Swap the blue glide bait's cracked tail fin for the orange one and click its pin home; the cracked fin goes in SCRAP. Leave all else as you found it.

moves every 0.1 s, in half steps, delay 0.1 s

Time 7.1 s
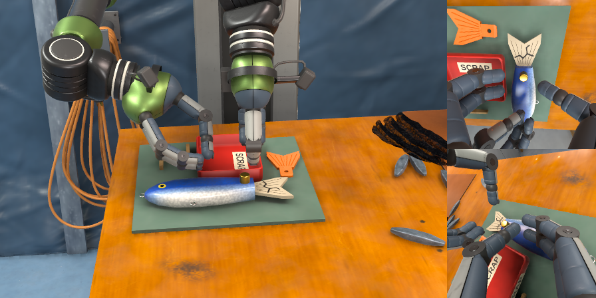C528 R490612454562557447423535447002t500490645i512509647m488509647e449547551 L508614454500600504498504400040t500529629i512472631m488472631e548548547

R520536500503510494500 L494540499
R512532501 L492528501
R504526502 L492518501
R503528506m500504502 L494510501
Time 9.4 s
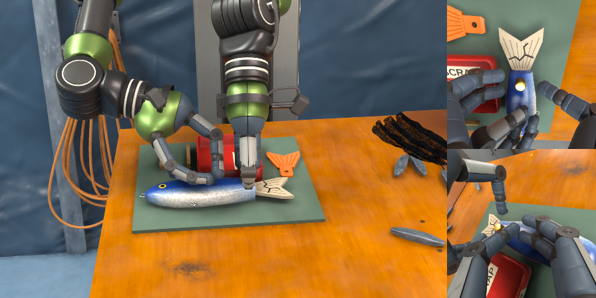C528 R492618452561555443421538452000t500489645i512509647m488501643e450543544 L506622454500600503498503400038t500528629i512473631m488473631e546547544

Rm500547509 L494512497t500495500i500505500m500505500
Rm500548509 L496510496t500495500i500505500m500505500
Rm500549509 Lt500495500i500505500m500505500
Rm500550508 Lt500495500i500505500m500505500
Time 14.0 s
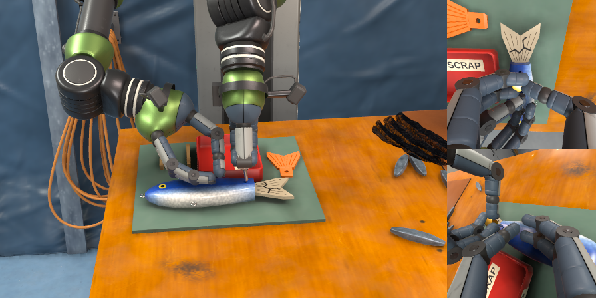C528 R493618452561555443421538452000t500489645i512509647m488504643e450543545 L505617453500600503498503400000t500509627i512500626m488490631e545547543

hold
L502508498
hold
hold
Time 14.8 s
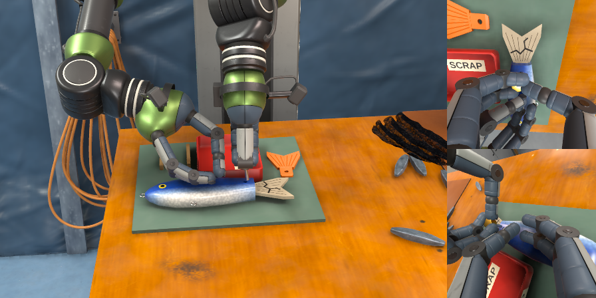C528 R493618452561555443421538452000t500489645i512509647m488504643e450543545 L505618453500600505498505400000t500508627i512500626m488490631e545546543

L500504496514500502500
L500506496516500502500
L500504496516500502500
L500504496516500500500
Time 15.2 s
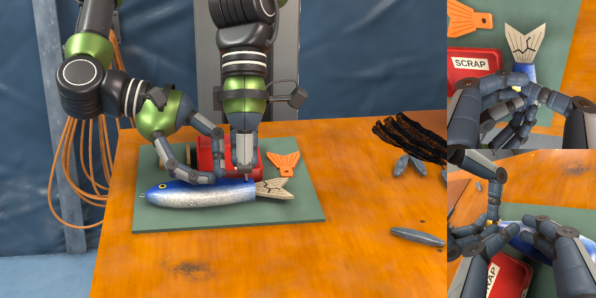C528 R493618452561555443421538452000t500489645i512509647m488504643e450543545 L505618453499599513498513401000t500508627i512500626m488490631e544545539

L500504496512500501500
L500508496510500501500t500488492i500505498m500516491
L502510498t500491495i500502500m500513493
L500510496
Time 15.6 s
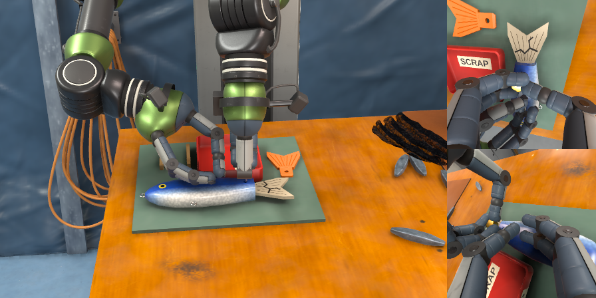C528 R493618452561555443421538452000t500489645i512509647m488504643e450543545 L505618453499598520498520402000t500508627i512500626m488490632e543542535

L502512498t500490494i500503499
L502514498t500488492i500504498m500515491
L502518500t500487491i500505498m500516491
Lt500486490i500506497m500517490
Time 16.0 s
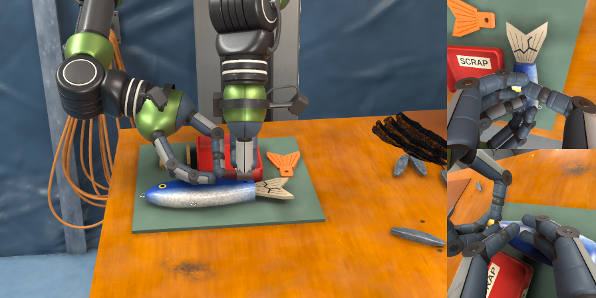C528 R493618452561555443421538452000t500489645i512509647m488504643e450543544 L505619453498598521498521402000t500508627i512500626m488490632e542542534

L502520500t500487491
hold
hold
hold
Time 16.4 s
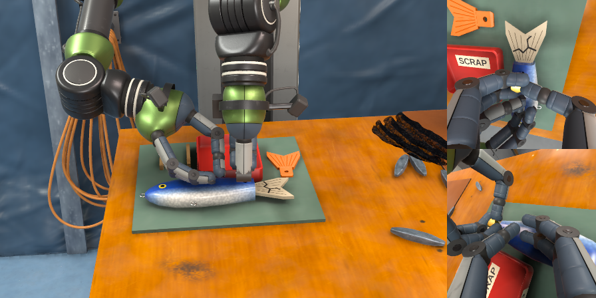C528 R493618452561555443421538452000t500489645i512509647m488504643e450543544 L505619453498598521498521402000t500507626i512500625m488490631e542542533

hold
L502514502
L502510502
L502508502
L504506500500500502500
L504504498498500504500
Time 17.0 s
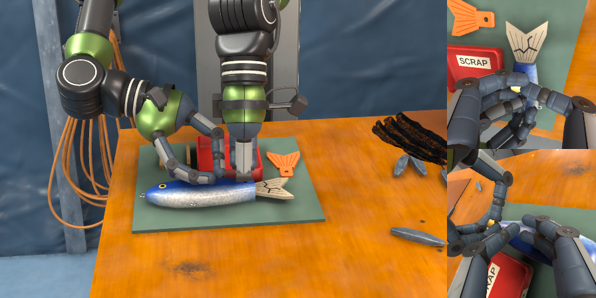C528 R493618452561555443421538452000t500489645i512509647m488504643e450543544 L505619453498598521498521402000t500507626i512500625m488490631e542542534

L504504498497500508500
L504504496495500513500
L504502496496500515500
L503502494496500515500
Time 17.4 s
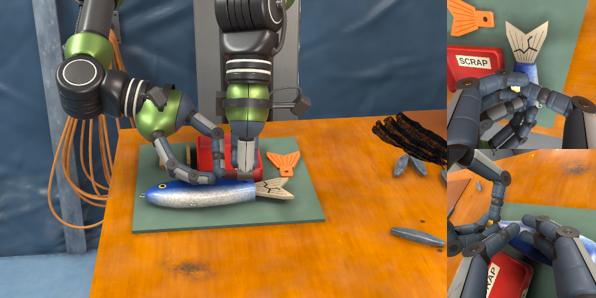C528 R493618452561555443421538452000t500489645i512509647m488504643e450543545 L505619453494598520497519402000t500507626i512500626m488490631e544543536

L503502494497500512500t500491494i500503499m500514492
L501502494497500508500t500492496i500502500m500512493
hold
hold
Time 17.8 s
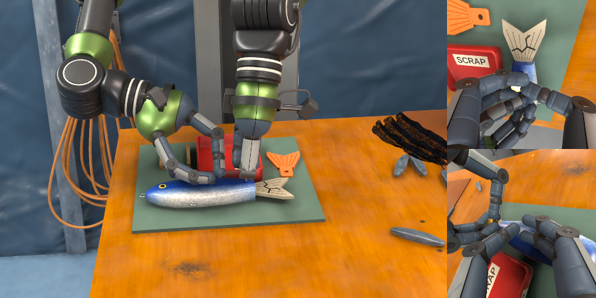C528 R493618452561555443421538452000t500489645i512509647m488504643e450543545 L505619453487598517496517402000t500507626i512500626m488490632e546544538

hold
L500504496
hold
L500506496
L500508496
L500510496
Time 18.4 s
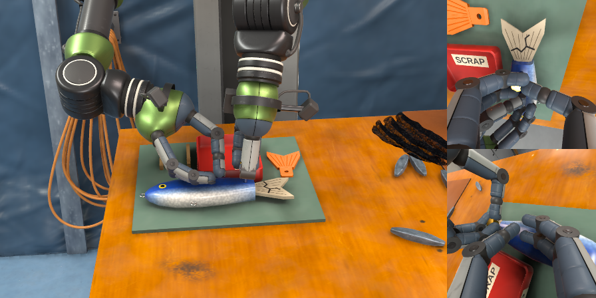C528 R493618452561555443421538452000t500489645i512509647m488504643e450543545 L505619453486598517495516401000t500507627i512500626m488490632e546545538

L500510496
hold
L502506496
hold
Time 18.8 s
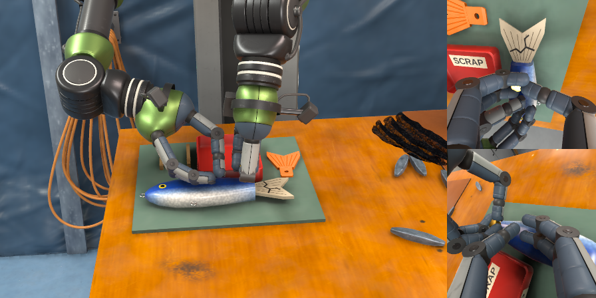C528 R493618452561555443421538452000t500489645i512509647m488504643e450543545 L505620453486598517495516401000t500507627i512500626m488490632e546544538

hold
hold
Lt500494496i500500501m500510494
Lt500505500i500489503m500499497
Lt500517502i500478504m500487498
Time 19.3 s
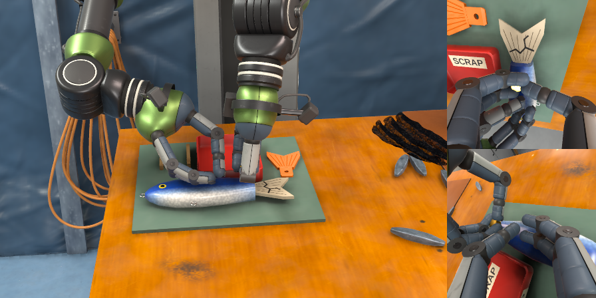C528 R493618452561555443421538452000t500489645i512509647m488504643e450543545 L505620453486598517495516401000t500508627i512500626m488490632e546544537

L500504498t500519503i500473505m500485499
Lt500516502i500473504m500485498
Li500478503m500489498
L500502496i500484501
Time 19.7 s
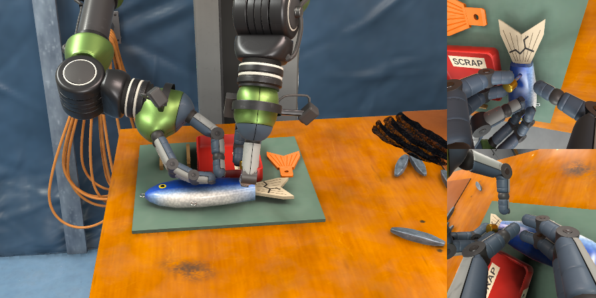C528 R493618452561555443421538452000t500489645i512509647m488504643e450543545 L505620453486598517495516401032t500526629i512479629m488474631e546544537

Li500497500m500499500
Li500504500m500503501
Li500506500
hold
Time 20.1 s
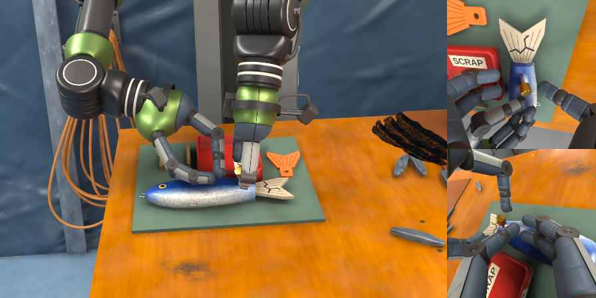C528 R493618452561555443421538452000t500489645i512509647m488504643e450543545 L505620453486598517495516401043t500529629i512467631m488470630e546544537

Lm500501500
Li500501500
Li500501500
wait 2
L504502498
L512500499
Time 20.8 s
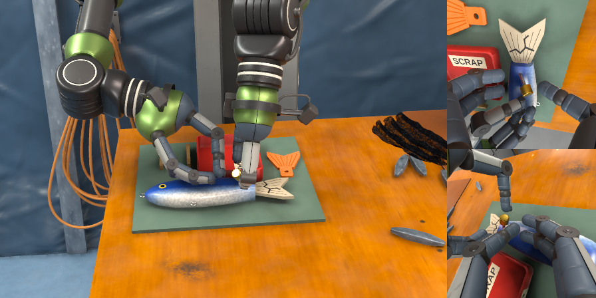C528 R493618452561555443421538452000t500489645i512509647m488504643e450543545 L505620453486598517495516401040t500529629i512472631m488472631e546544537

L522498499498496498500
L534494502493492495500
L543492505486486488500
L549490506480482480500
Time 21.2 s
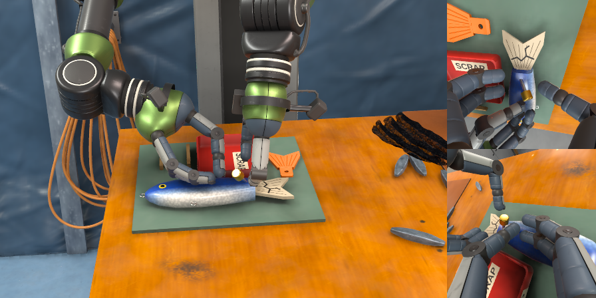C528 R493618452561555443421538452000t500489645i512509647m488504643e450543545 L509619453488598514499514401040t500529629i512472631m488472631e548546540

L547490507479480478500
L537492506482482482500
L524496501488488487500
L512500499
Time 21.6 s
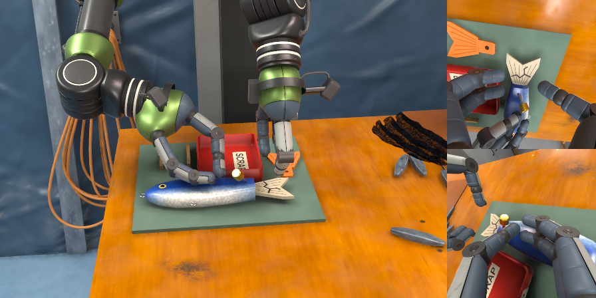C528 R493618452561555443421538452000t500489645i512509647m488504643e450543544 L517617454498600501511501401040t500529629i512472631m488472631e550549548

hold
hold
L502502496500500500500
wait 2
L500504496t500502502i500498502m500499502
Lt500512511i500489510m500489510
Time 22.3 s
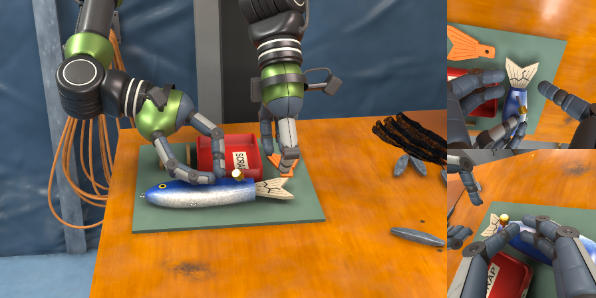C528 R493618452561555443421538452000t500489645i512509647m488504643e450543545 L518617454500600499512499401040t500529629i512472631m488472631e551550550

Lt500529516i500472516m500472516
Lt500538513i500466513m500466513
Lt500531505i500471506m500471506
Li500485501m500485501
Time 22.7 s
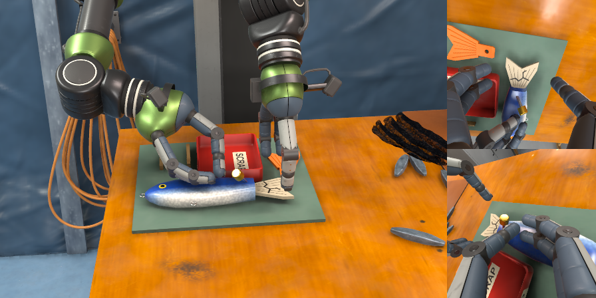C528 R493618452561555443421538452000t500489645i512509647m488504643e450543545 L518617454500600499512499401094t500557646i512445646m488445646e551550550

Lt500508499i500490499m500490499
Lt500503500
hold
R503532510 Lt500490500i500510500m500509500
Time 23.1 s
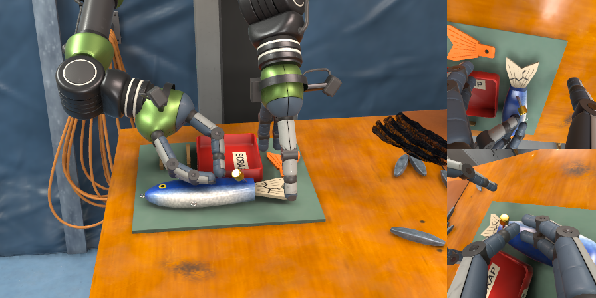C528 R493618452561555443421538452000t500489645i512509647m488504643e450543545 L518617454500600499512499401126t500575645i512426646m488426647e551550550

R503530510 Lt500488500i500513500m500512500
R503526510 Lt500489500i500512500m500511500
R503522510 Lt500490500i500511500m500511500
R503518510 Lt500489500i500512500m500511500
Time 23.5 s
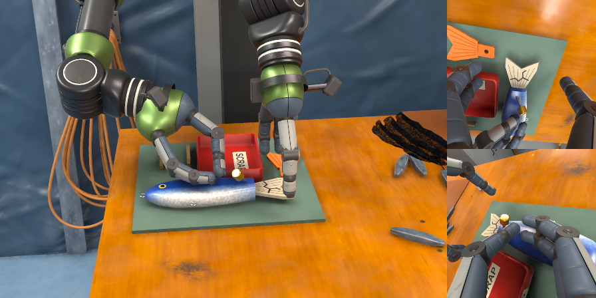C528 R493618452561555443421538452001t500489645i512509647m488505644e450544545 L518617454500600499512499401106t500563646i512440647m488439647e551550550

R503514508 L500500498t500489500i500512500m500511500
R503510508 L496496498500494502500t500490500i500512500m500511500
R501506506 L490492497500486502500t500490500i500512500m500511500
R498502504 L481488494503472506500t500489500i500512500m500511500
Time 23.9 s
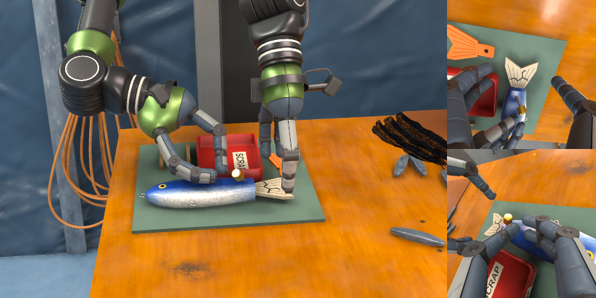C528 R494617453561556444421539452004t500489645i512509647m488511646e450545547 L518617454499600500514500401079t500550646i512454647m488452647e551550550

R494496503m500541504 L473486491503458508500t500489500i500512500m500511500
R484494504m500537503 L469486492505446509500t500489500i500512500m500512500
R471492507m500531503 L467488492505440509500t500488500i500512500m500512500
R455494511m500524502 L469490494505438507500t500488500i500507500m500512500
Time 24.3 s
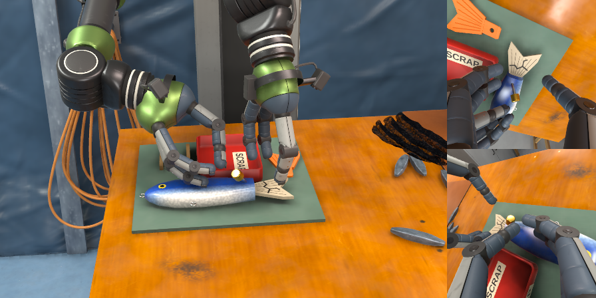C528 R493615453561556444421539452011t500489645i512509647m488526650e450546550 L513614453494600501539503408052t500536646i512469647m488466647e548548546

R442496517m500516502 L471490493503436506500t500494500i500505500m500506500
R444500517m500508501 L471492493502436504500t500494500i500504500m500506500
R452500516m500501500 L471492491500436500500t500495498i500504499m500503499
R469502512m500495500 L471494489500438498500t500497500i500502500m500503500
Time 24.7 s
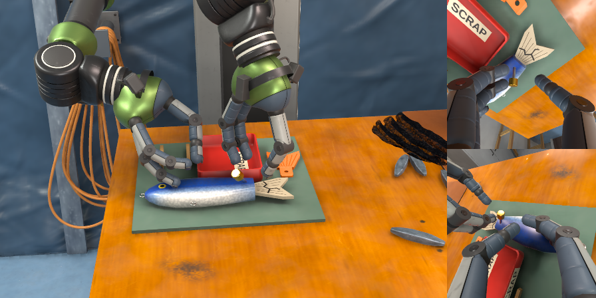C528 R484613455561556444421539452016t500489645i512509647m488535652e448547553 L508613451490600500570507429034t500526646i512476647m488475647e543545540

R483500506m500490499 L473498489497440494500t500499500m500501500
R494500503m500487498 L477500491497450494500
Rm500483496 L483502492497464494500
Rm500485496 L490502497498480496500
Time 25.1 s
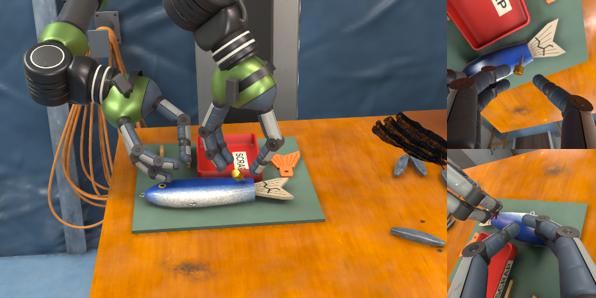C528 R481614456561556444421539453010t500489645i512509647m488524651e446548554 L503613449494600496590504457030t500524646i512477647m488477647e536539532

R502498504m500489497
Rm500494498 L500500502
hold
hold
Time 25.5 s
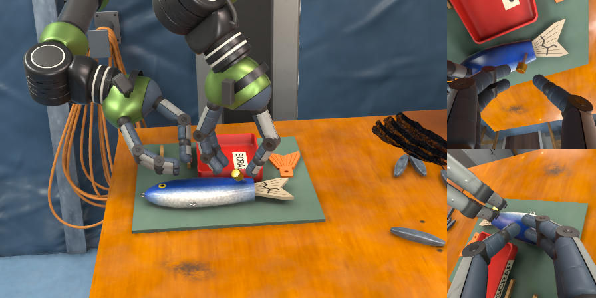C528 R481614456561556444421539453004t500489645i512509647m488511647e446548554 L502613448496600495593502462030t500524646i512477647m488477647e533537530

hold
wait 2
L503498506
L503496508
hold
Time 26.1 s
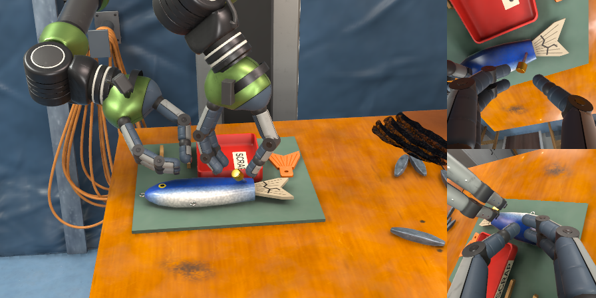C528 R481614456561556444421539453003t500489645i512509647m488510647e446548554 L502613449496600495593502462030t500524646i512477647m488477647e533537530

L501498506
hold
hold
hold
L502502502498500502500t500495500i500505500m500505500
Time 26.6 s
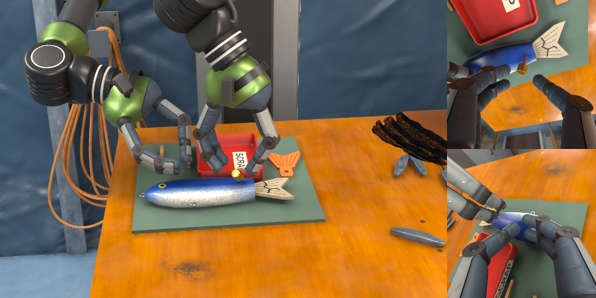C528 R481614456561556444421539453003t500489645i512509647m488510647e446548554 L502613449496600495593502462030t500524646i512477647m488477647e533537530

L502506502496502502500t500496499i500503499m500503499
L502510504496502504500t500497500i500503500m500503500
L502514504496504504500t500497499i500502499m500502499
L502516502t500494498i500505499m500505499
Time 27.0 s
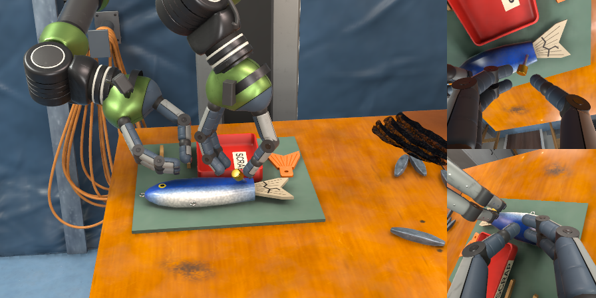C528 R481614456561556444421539453003t500489645i512509647m488510647e446548554 L502614449494600493592503461023t500521645i512480646m488480646e534538531

L502514502t500499500i500501500m500501500
L502512502498500500500t500497499i500503499m500503499
L500508502t500503501i500499501m500499501
L500504502t500502501
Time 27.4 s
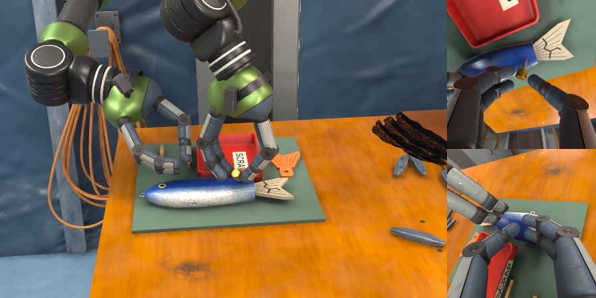C528 R481614456561556444421539453003t500489645i512509647m488510647e446548554 L502617449493599492592504460017t500517644i512483646m488483646e534538532

hold
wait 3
Lt500496500i500504500m500504500
Lt500495500i500505500m500505500
Lt500495500i500505500m500505500
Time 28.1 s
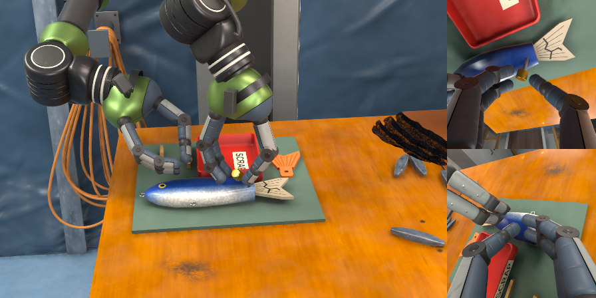C528 R481614456561556444421539453003t500489645i512509647m488510647e446548554 L502617449493599492592503460019t500519645i512482647m488482647e534538532

Lt500495500i500505500m500505500
Lt500498499i500502499m500502499
Lt500495498i500505498m500504498
Lt500492496i500507497m500506497
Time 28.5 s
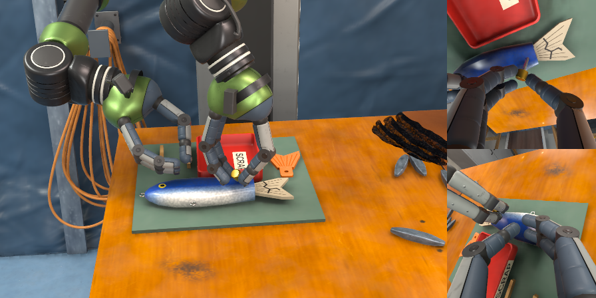C528 R481614456561556444421539453003t500489645i512509647m488510647e446548554 L502617449493599492592503460009t500514646i512487647m488488647e534538532

Li500508497
L502498500t500493497m500504499
Lt500494498i500509497
hold
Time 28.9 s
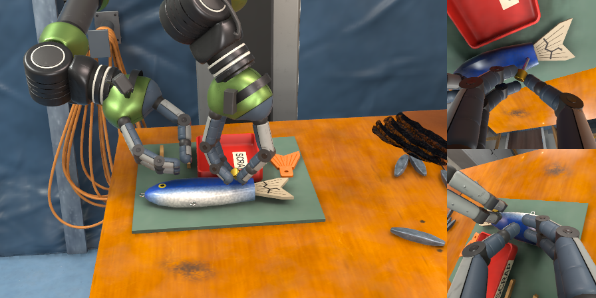C528 R481614456561556444421539453003t500489645i512509647m488510647e446548554 L502617449493599492592503460004t500511644i512487647m488493644e534538532

hold
Li500510496
hold
hold
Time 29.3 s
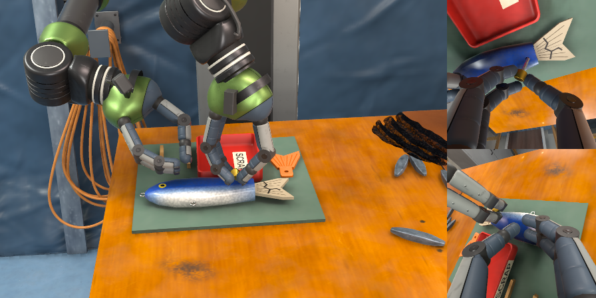C528 R481614456561556444421539453003t500489645i512509647m488510647e446548554 L502617449493599492592503460003t500511644i512486647m488494644e534538531

hold
hold
L502496504500500502500
L502494504498502504500
L505492505495504509500
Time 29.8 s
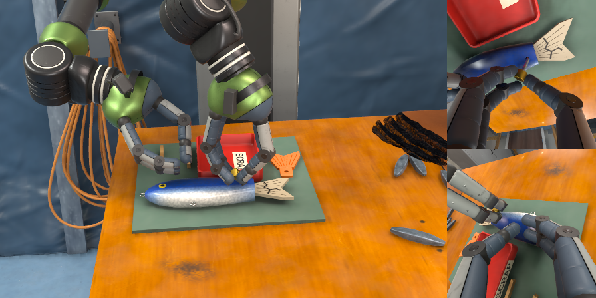C528 R481614456561556444421539453003t500489645i512509647m488510647e446548554 L502617449493599492592504460003t500511644i512487647m488494644e534538531

L505492507490508515500
L507494509487512524500
L509494509485516528500
L511494509483518530500
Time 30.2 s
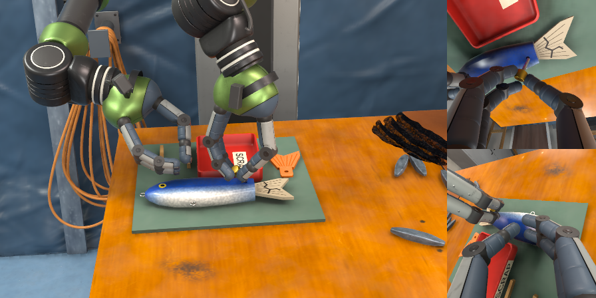C528 R481614456561556444421539453003t500489645i512509647m488510647e446548554 L502616449484598488590509456003t500511644i512487647m488494644e539543537

L511494509482518532500
L509494511482516532500
L511494511482516532500
L511496509482516532500
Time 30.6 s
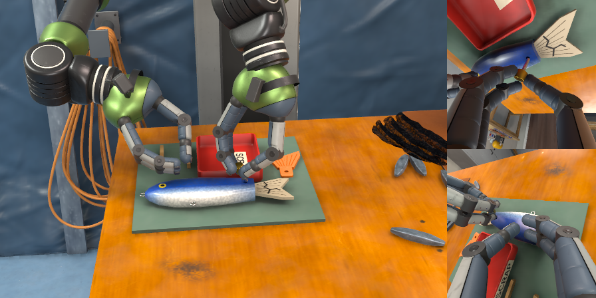C528 R481614456561556444421539453003t500489645i512509647m488510647e446548554 L503615451465592482581521446003t500511644i512487647m488494644e548548547

L511498509482518532500
L511498509482518532500
L511498509481516530500
L511498507483514528500
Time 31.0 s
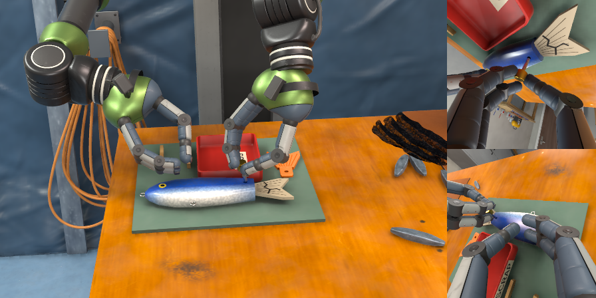C528 R481614456561556444421539453003t500489645i512509647m488510647e446547554 L505615452445581477570529435003t500511644i512487647m488494644e554552556

L509498505487510524500
L507500505490508517500
Lt500495499i500511496
hold
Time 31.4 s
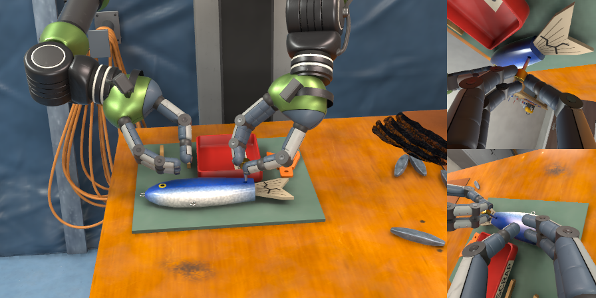C528 R481614456561556444421539453003t500489645i512509647m488510647e446547554 L506614452432569475561533428003t500511644i512487647m488494644e557553560

hold
hold
hold
L500500502
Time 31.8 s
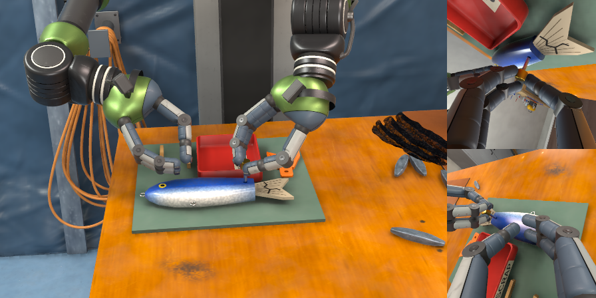C528 R481614456561556444421539453003t500489645i512509647m488510647e446547554 L506614452431568475559534427003t500511645i512487647m488494644e558553561

L500504502
L500506502
L500506502
L500506502
L500506502
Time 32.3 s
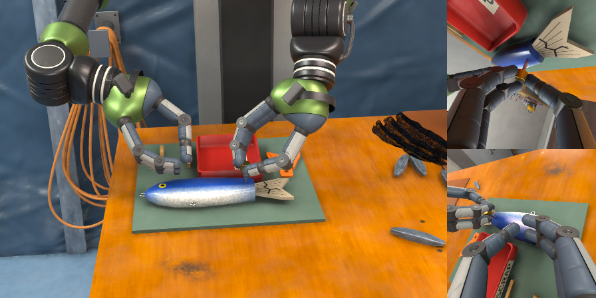C528 R481614456561556444421539453003t500489645i512509647m488510647e446547554 L506615453431568475559534427003t500511645i512487647m488494644e558553560

hold
hold
hold
Lt500497499i500506498m500501500
L500500502t500501500i500501500m500501500
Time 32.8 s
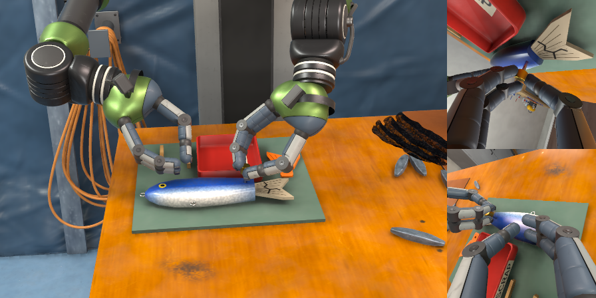C528 R481614456561556444421539453003t500489645i512509647m488510647e446547554 L506616452431568475559534427003t500511645i512487647m488494644e558553560

Lt500502500i500499500m500498500
Lt500503500i500497500m500496500
Lt500504500i500496500m500495501
Lt500508500i500492500m500490501
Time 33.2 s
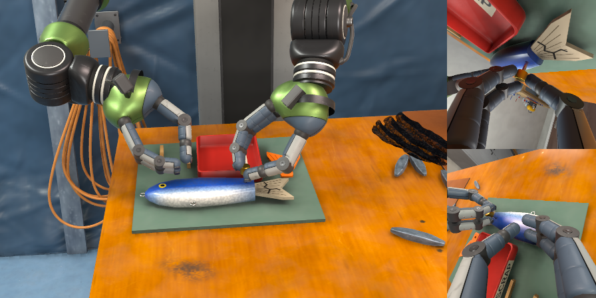C528 R481614456561556444421539453003t500489645i512509647m488510647e446547554 L506616452431568475560534427007t500514645i512485647m488493644e558553560

Li500495500m500489502
hold
Lm500494501
hold
